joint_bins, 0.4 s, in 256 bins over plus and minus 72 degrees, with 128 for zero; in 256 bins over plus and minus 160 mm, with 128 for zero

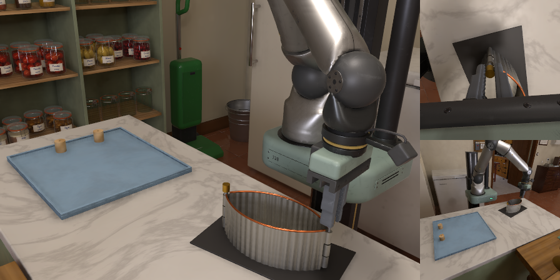R joints 0 34 55 111 -36 55 -23, 388 308 108, 1 -3 -100, 99 11 1, 13. Torso joints 447. Camera 908 623 484, -59 -70 -39, -77 64 1

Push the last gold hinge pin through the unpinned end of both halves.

127 129 127 129 127 126 129 20 128
